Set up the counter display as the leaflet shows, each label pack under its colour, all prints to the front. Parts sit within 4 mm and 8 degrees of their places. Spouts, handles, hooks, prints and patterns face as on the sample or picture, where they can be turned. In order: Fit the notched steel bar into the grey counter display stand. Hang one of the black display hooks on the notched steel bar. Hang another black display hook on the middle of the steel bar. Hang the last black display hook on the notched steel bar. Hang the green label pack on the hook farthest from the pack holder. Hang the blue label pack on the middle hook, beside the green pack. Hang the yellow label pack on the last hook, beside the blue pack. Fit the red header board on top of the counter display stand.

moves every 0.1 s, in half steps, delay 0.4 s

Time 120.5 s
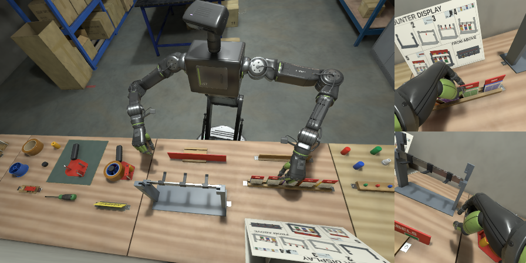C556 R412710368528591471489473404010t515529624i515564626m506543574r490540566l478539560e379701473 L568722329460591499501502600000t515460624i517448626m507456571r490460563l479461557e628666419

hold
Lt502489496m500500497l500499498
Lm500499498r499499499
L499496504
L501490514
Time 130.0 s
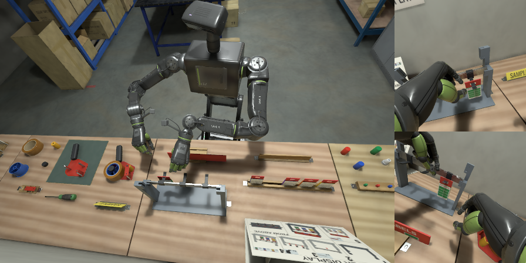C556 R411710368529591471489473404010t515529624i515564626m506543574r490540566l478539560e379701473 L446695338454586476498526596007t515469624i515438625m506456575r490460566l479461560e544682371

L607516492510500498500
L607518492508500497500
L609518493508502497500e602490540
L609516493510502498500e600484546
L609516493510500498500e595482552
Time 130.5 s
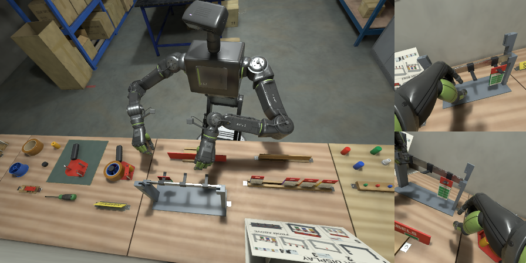C556 R412710368528591471489473404010t515529624i515564626m506543574r490540566l478539560e379701473 L475698339455588483499519598008t515470624i515437625m506456575r490460566l479461560e571683373

L607516492510500498500
L606516493510500498500
L604516492507500498500
L602520492507502498500
L594522491
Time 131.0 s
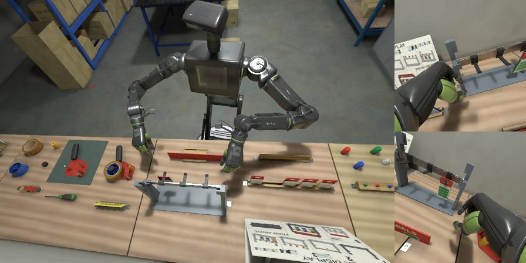C556 R412710368528591471489473404010t515529624i515564626m506543574r490540566l478539560e379701473 L505704336458590491500510599008t515470624i515437625m506456575r490460566l479461560e599681385

L586526489503500500500
L574526490503500500500
L557522491
L542518494
L530512496
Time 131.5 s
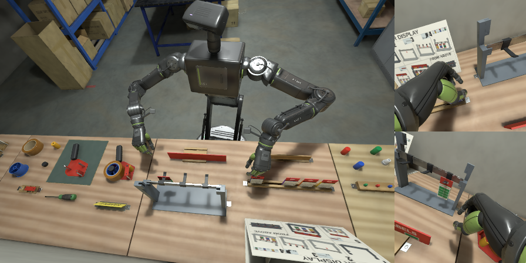C556 R412710368528591471489473404010t515529624i515564626m506543574r490540566l478539560e379701473 L533710334459591497501503600008t515470624i515437625m506456575r490460566l479461560e618675402

L520508498
L509502502
L503498503
hold
hold
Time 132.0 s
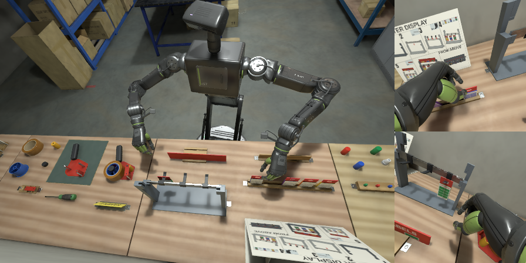C556 R412710368528591471489473404010t515529624i515564626m506543574r490540566l478539560e379701473 L548716331459591499501502600008t515470624i515437625m506456575r490460566l479461560e624671411

hold
L499498502
L496498502
hold
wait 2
L499510502
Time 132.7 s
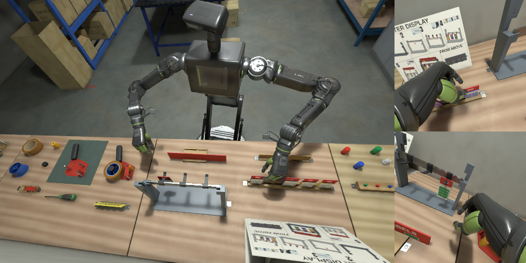C556 R412710368528591471489473404010t515529624i515564626m506543574r490540566l478539560e379701473 L549716331459591499501502600008t515470624i515437625m506456575r490460566l479461560e624671411

L497522500501498498500
L498526499
L500526500t500495500i500505500
L500520503
L500514503i501506500
Lt500496500i501506500
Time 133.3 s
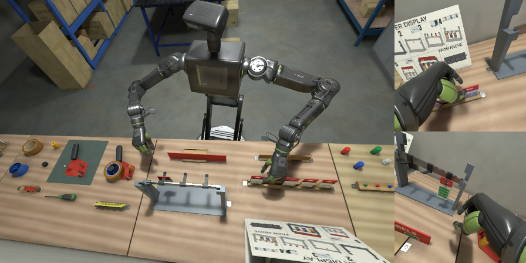C556 R412710368528591471489473404010t515529624i515564626m506543574r490540566l478539560e379701473 L548719331460591499501502600008t515470624i515437625m506456575r490460566l479461560e623672410

L500500503t500496500i501505500
Lt500496500i501506499
Lt500496500
Lt500500499i500501500
L500496503t500496498i500505498m500500499r500500499l500500499
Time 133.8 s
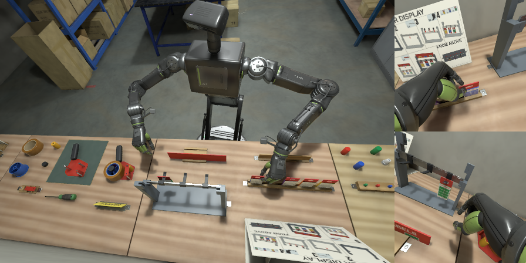C556 R412710368528591471489473404010t515529624i515564626m506543574r490540566l478539560e379701473 L548724330460592499500501600000t515465624i516443626m506456575r490460566l479461560e623673410

L500488503t501492497i501509497m501500497r500500497l501500497
L499478502t501489497i502511496
L499472502m500500497r500500497l501499497
L500474503m500500497r500500497l501500497
L502478501m500500497
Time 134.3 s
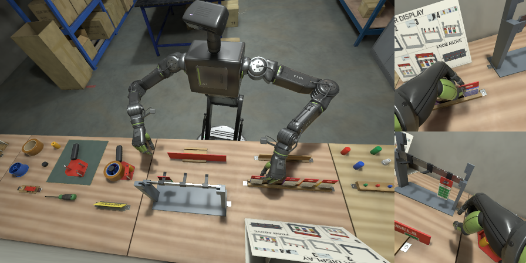C556 R412710368528591471489473404010t515529624i515564626m506543574r490540566l478539560e379701473 L548724331460592499500501600000t515462624i516447626m506456574r490460566l479461560e623673410

L499482502m500500497r500500497l500500498
Lm500500497r500500497l500500498
hold
L500498503m500500497r499499498l500499498
hold
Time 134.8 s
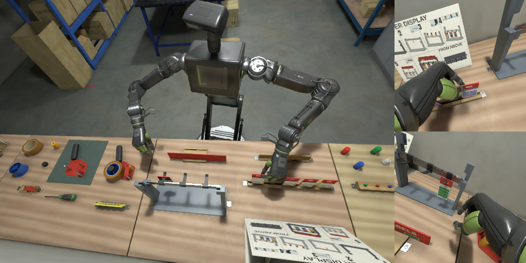C556 R412710368528591471489473404010t515529624i515564626m506543574r490540566l478539560e379701473 L548718330460592499500502600000t515461624i517448625m506456569r491460561l480461555e623672410

Lm500500497
Lm500499498r500499499l500499499
L501494508
L503488521
L493480536m500500499r500499499l500499499
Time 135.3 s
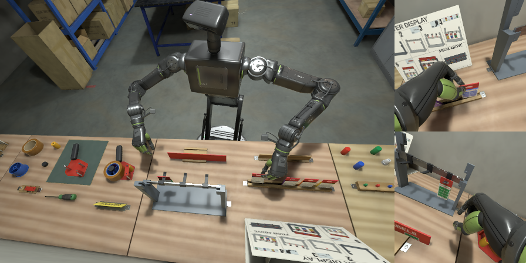C556 R412710368528591471489473404010t515529624i515564626m506543574r490540566l478539560e379701473 L548717330460592499500501600000t515461624i517448625m506456565r490460558l479460552e623672410

L475472547
L448472545497502500500
L420478529e474520457
L402484516497500500500e455534433
L396484514497500500500e442540424
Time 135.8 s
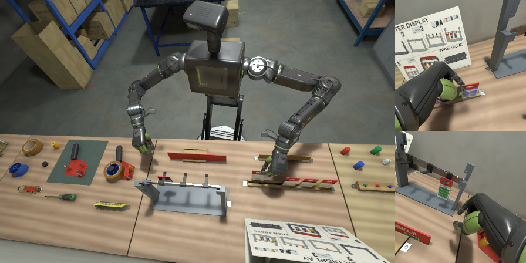C556 R412710368528591471489473404010t515529624i515564626m506543574r490540566l478539560e379701473 L548715335460592499500502600000t515461624i517448625m506455563r490459557l478459551e625670413

L399484516497500500500e433536424
L401482518497500500500
R502496504500500500500 L402480516497500500500t502490496r499499500
L400482515497502500500
L399484513496502502500
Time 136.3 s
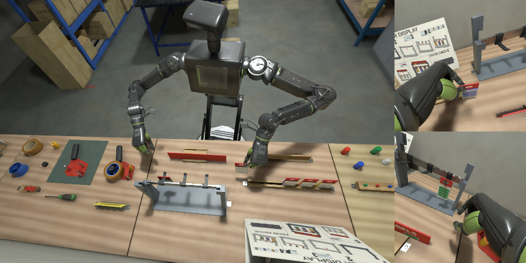C556 R412710368528591471489473404010t515529624i515564626m506543574r490540566l478539560e379701473 L526710342459591497501504600000t515461624i517448625m506455562r490458556l478458551e616676401

L400484515496500502500e402508445
L403482515
L405482513497500500500
L414486505496500502500
L431490491496498502500
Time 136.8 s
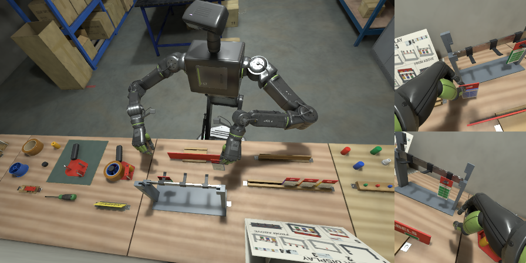C556 R412710368528591471489473404010t515529624i515564626m506543574r490540566l478539560e379701473 L498705346459591494501507600000t515460624i517448625m506455562r489457556l478458551e593684382

L450494478497498503500
L465498470497496503500
L476500466496496505500
L485500466498496506500e486498498
L491500471e491494498
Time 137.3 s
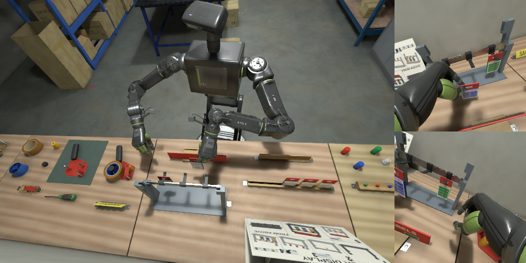C556 R411710368528591471489473404010t515529624i515564626m506543574r490540566l478539560e379701473 L473702347459591492500510600000t515460624i517448625m506455562r489457556l478458551e568684373

L494498479499498502500
L498500490
hold
hold
L504498501
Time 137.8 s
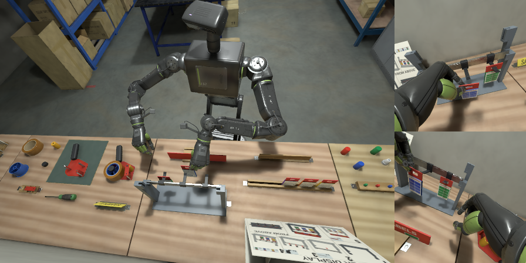C556 R412710368528591471489473404010t515529624i515564626m506543574r490540566l478539560e379701473 L466702338456589489497511599000t515460624i517448625m506455562r489457556l478458551e561684372

hold
hold
hold
L504498501
hold
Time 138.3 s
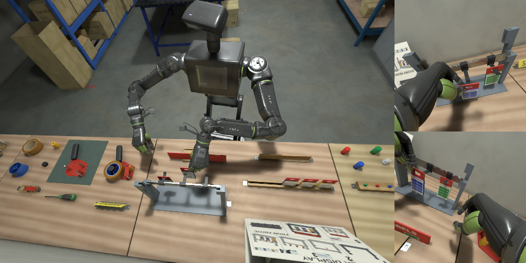C556 R412710368528591471489473404010t515529624i515564626m506543574r490540566l478539560e379701473 L465702337456589488497511599000t515460624i517448625m506455562r489457556l478458551e561684372

hold
hold
hold
hold
hold
hold
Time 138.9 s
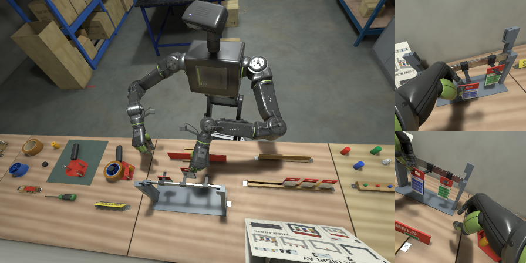C556 R411710368528591471489473404010t515529624i515564626m506543574r490540566l478539560e379701473 L465702336456589488497511599000t515460624i517448625m506455562r489457556l478458551e561684372

hold
L501496493497498503500
L499496486495496506500
L497498482493496505500
L498500477492498503500
L500500476489500504500
L500502476487500502500
L500502482487500502500
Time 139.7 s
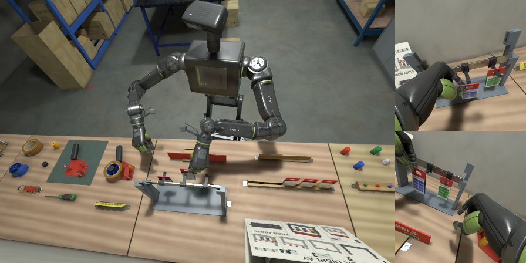C556 R411710368528591471489473404010t515529624i515564626m506543574r490540566l478539560e379701473 L465702335454588486495513599000t515460624i517448625m506455562r489457556l478458551e561684372

L500500487489500504500
L502502491493500502500
L501506496494500500500
hold
Lt502493498i501508497
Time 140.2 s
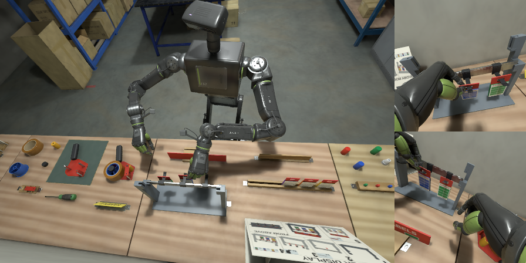C556 R412710368528591471489473404010t515529624i515564626m506543574r490540566l478539560e379701473 L464703328452585477494522597000t515460624i517448625m506455562r489457556l478458551e561686372

Lt500498499i500503499
Lt500501500i500499500
Lt500503500i500497500
Lt500504500i500495500
Lt500504500
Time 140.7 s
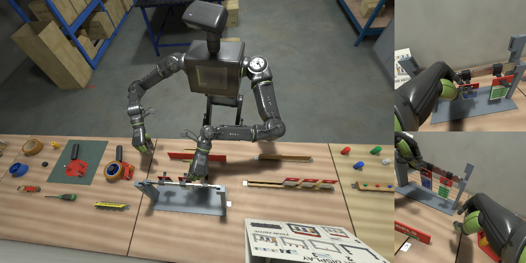C556 R412710368529591471489473404010t515529624i515564626m506543574r490540566l478539560e379701473 L463704326452584474494527596000t515461624i517448625m506455562r489457556l478458551e561687373

Lt500502500i499495500m500500502r500501502l500501501
Li499496500m500501505r500500504l500502504
Lm500503506r500501504l500501503
Lt500501500m500501507r500502507l501501505
Lt500501501
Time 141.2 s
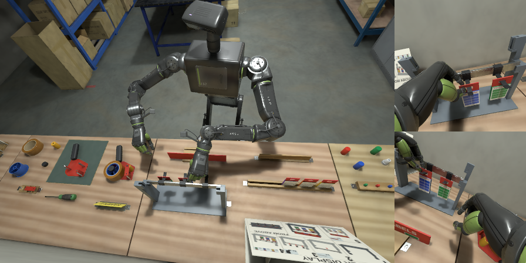C556 R411710368528591471489473404010t515529624i515564626m506543574r490540566l478539560e379701473 L463704326452584474494527596001t515465624i517444625m506455562r489457556l478458551e561687373

Lm500499504r500501505
Ll500500502
Lm500500502
Lm500500502l500500502
hold
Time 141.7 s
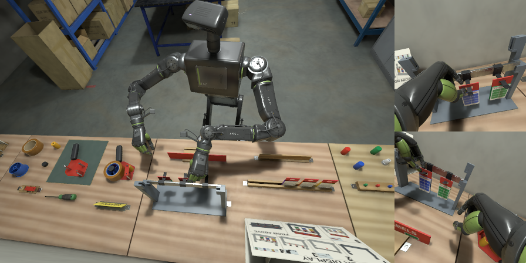C556 R411710368528591471489473404010t515529624i515564626m506543574r490540566l478539560e379701473 L463704326452584474494527596003t515466624i516440625m506457571r490460564l478460556e561687373

L507490504
L515478507
L520466523e514482496
L520460541t500501500i500499500e512476495
L536462550501500498500t500503500i499497500e527484499
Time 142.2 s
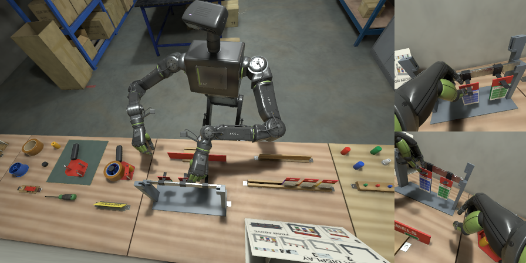C556 R411710368528591471489473404010t515529624i515564626m506543574r490540566l478539560e379701473 L463704326452584474494527596003t515467625i516440625m507457574r490460566l478460559e561687373

L563470546503500497500e550488506
L586484529505500497500e575492514
L598498508505502497500i500499500e590494524
L606508496507502495500e599496535
L607510492507502495500e598486542
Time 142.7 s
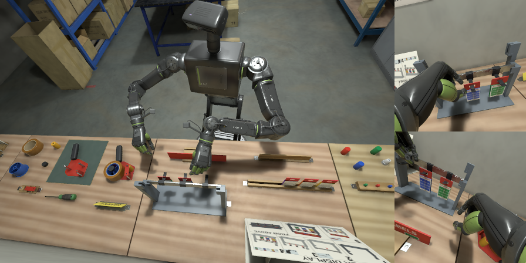C556 R411710368529591471489473404010t515529624i515564626m506543574r490540566l478539560e379701473 L469696334452584474493527596005t515468625i516439625m507456574r490460566l478460559e566683372

L604510492505502494500
R500498503 L603508494504500495500
L603508494505500497500
L603510494507502495500
L604508492504502495500
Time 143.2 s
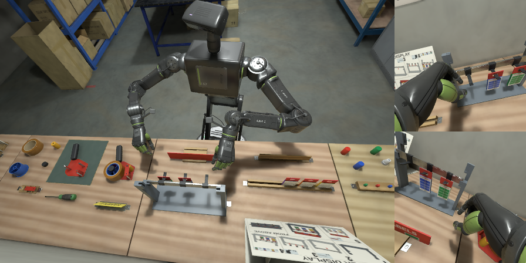C556 R412710368529591471489473404010t515529624i515564626m506543574r490540566l478539560e379701473 L495696336455587478495522597008t515470625i515437625m507456574r490460566l478460559e590681380

L603508491504500495500
L602508492505500497500
L602508492505500497500
L604508492505500494500
L602508492505502494500
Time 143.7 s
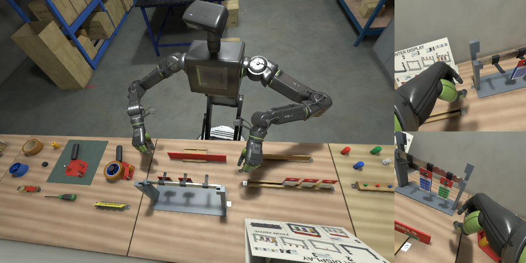C556 R412710368528591471489473404010t515529624i515564626m506543574r490540566l478539560e379701473 L524699333459589483497518598008t515470625i515437625m507456574r490460566l478460559e613675397

L602510492504502495500
L602510492504500495500
L602508492505500497500
L602508492504502495500
L602508492505502494500
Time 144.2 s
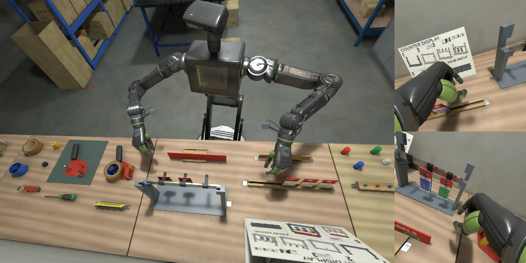C556 R412710368528591471489473404010t515529624i515564626m506543574r490540566l478539560e379701473 L553702331463592488499513599008t515470625i515437625m507456574r490460566l478460559e626667415

L602508492505500494500
L602508492504500495500
L602510492504502495500
L599514492504502495500
L592516492
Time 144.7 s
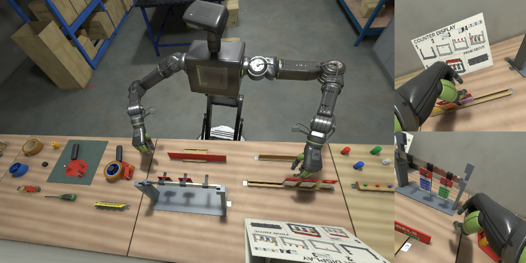C556 R412710368528591471489473404010t515529624i515564626m506543574r490540566l478539560e379701473 L581705328466594492500508600008t515470625i515437625m507456574r490460566l478460559e630660426

L582518491501500496500
L573520492
L560518491
L545516494
L532510496500500497500
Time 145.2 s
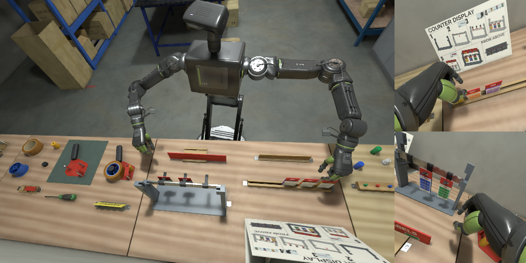C556 R412710368528591471489473404010t515529624i515564626m506543574r490540566l478539560e379701473 L609710325469595496501504600008t515470625i515437625m507456574r490460566l478460559e630659427

L520506498
L510502501
hold
hold
hold
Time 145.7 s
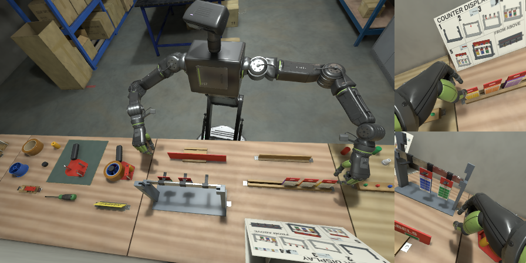C556 R412710368528591471489473404010t515529624i515564626m506543574r490540566l478539560e379701473 L624715322471596497501503600008t515470625i515437625m507456574r490460566l478460559e629662423

hold
hold
L495494503
hold
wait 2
L500510503
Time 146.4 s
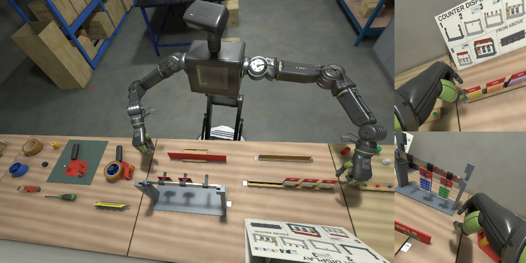C556 R412710368528591471489473404010t515529624i515564626m506543574r490540566l478539560e379701473 L626716322471596497501503600008t515470625i515437625m507456574r490460566l478460559e629663422

L502522504500502500500
L500528506
L499526504500500500500t500494500i500505500
L497520503
L499514502t500494500i500505500
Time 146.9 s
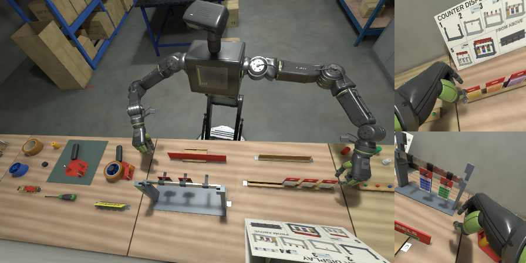C556 R412710368528591471489473404010t515529624i515564626m506543574r490540566l478539560e379701473 L626718322471596497501503600008t515470625i515437625m507456574r490460566l478460559e629663422

Lt500494500i500505500
Lt500495500i501505500
Lt500494500i501506500
Lt500497499i500503499
Lt501493498i501506498m500500499r500500499
